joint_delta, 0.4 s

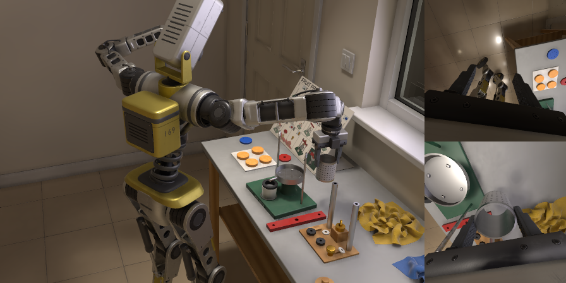R joints -35 113 15 105 -76 64 -34, 386 -413 178, 0 0 -100, 83 -55 0, 67. L joints 96 73 -75 113 -80 108 77, 370 335 322, 0 0 -100, 58 -81 0, 70. Torso joints 466. Base. Camera -987 -1085 1074, 65 58 -48, 66 -75 -1

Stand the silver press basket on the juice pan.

R551532537661493526527494 L501500500500500501500500 B500500500
